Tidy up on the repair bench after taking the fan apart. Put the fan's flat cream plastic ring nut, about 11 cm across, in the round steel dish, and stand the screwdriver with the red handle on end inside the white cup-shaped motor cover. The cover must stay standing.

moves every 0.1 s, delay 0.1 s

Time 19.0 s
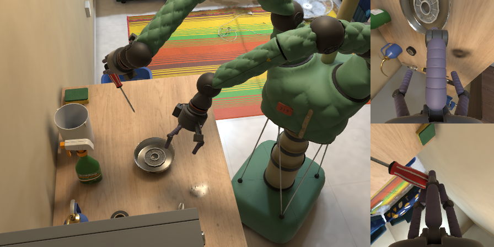C552 R432728493439563548422461452030e529659521 L498762436462588472570547554102e598666461

R440457456511463522500
R439458454508464522500
R440460454506465521500
R444467456504470519500
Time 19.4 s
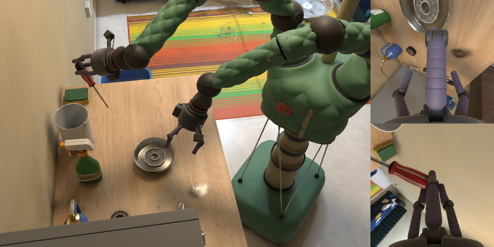C552 R412715479412541524457454422030e527662520 L498762436462588472570547554102e598666461

R451476461503475516500
R464490471501481512500
R476500480501486508500
R488504490
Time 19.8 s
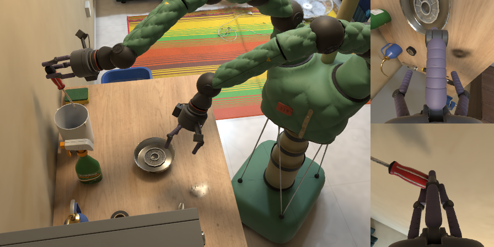C552 R396709467403525500487452413030e522670519 L498762436462588472570547554102e598666461

hold
hold
hold
R502499500
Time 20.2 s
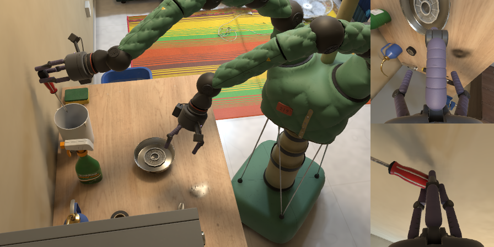C552 R394710465403523496493452413030e522672518 L498762436462588472570547554102e599666461

hold
hold
hold
R503497501
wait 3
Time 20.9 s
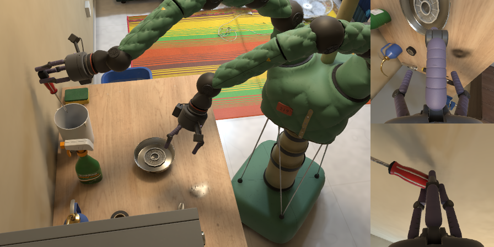C552 R394710465403523496493452413030e522672518 L498762436462588472570547554102e598666461

R503507501
R502518501
R502532502
R501540502
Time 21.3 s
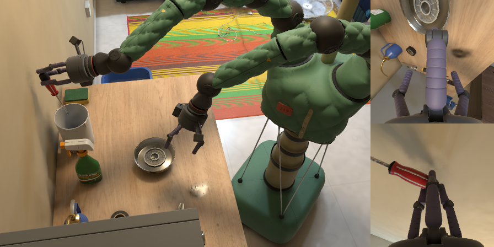C552 R394715465403523496493452413030e521674518 L498762436462588472570547554102e598666461

R501547501
R501550501
R501553501
R500552501
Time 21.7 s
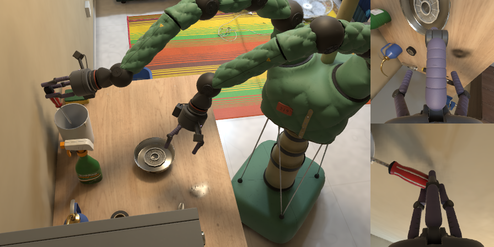C552 R394732465403523496493452413030e518683516 L498762436462588472570547554102e598666461

R501549501
R501543500
R501535501
R501527501
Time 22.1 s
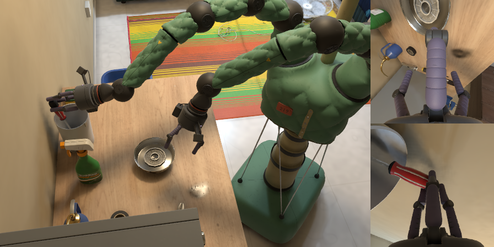C552 R393748465403523496493452413030e516694514 L498762436462588472570547554102e599666461

R501519501
R502512500500500500514
R502506500
hold
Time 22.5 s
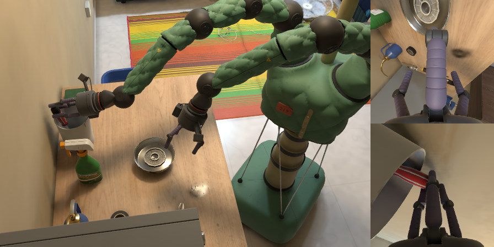C552 R393754465403523496493452413030e516698514 L498762436462588472570547554102e599666461

hold
R502498501
hold
hold
hold
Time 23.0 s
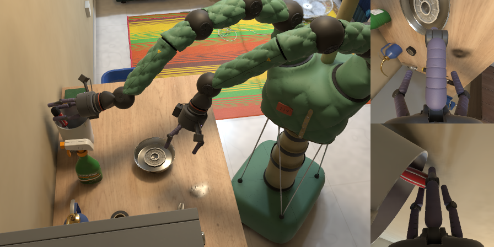C552 R393754465403523496492452413045e516699514 L498762436462588472570547554102e598666461

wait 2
R510496501
R519493501
R531486501
R538478502500500501500
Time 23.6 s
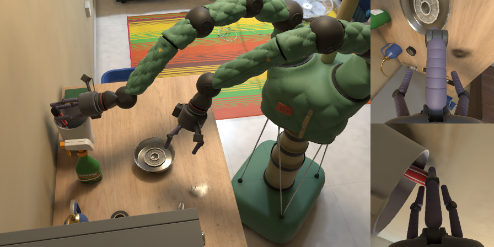C552 R397753466403523496492452413045e517694515 L498762436462588472570547554102e598666461

R539465502
R536454502500500500540
R529448501500500500540
R524448501500500500540
